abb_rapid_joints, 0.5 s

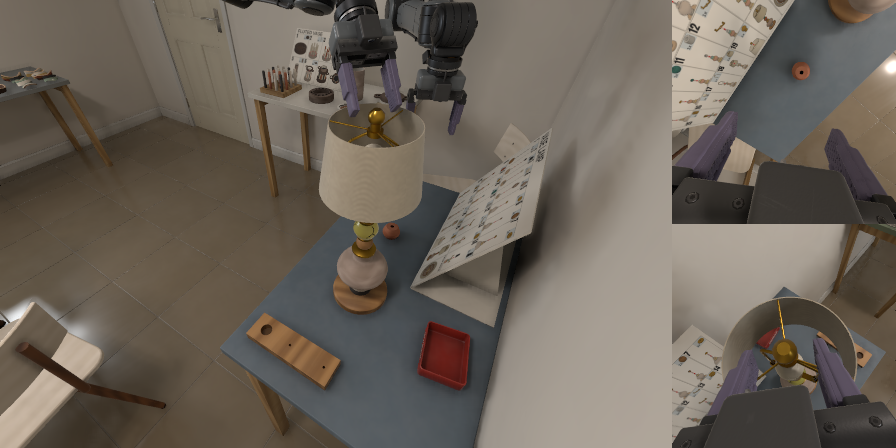R joints 36 -10 -52 68 5 -59 31, 621 162 1242, 66 26 -71, 36 -93 0, 60. L joints -4 0 9 103 1 -99 -11, 403 309 1106, 0 0 -100, 0 -100 0, 94. Torso joints 786. Base. Camera 1105 139 1428, -73 -6 -68, -8 100 0
T_ROB_R: MoveAbsJ [35.6,-9.5,-52.1,67.5,4.5,-58.7,31.4], vmax, fine, tool0;
T_ROB_R: g_MoveTo 60.0;
T_ROB_L: MoveAbsJ [-4.2,-0.4,9.3,103.3,1.4,-99.1,-10.7], vmax, fine, tool0;
T_ROB_L: g_MoveTo 94.0;
Set_torso [786.0];
Set_base [0.0,0.0,0.0];

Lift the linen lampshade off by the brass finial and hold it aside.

T_ROB_R: MoveAbsJ [37.0,-11.4,-51.5,61.7,4.2,-55.1,31.5], vmax, fine, tool0;
T_ROB_L: MoveAbsJ [-4.2,-0.5,9.3,103.3,1.4,-99.2,-10.7], vmax, fine, tool0;
Set_base [0.0,0.2,0.0];
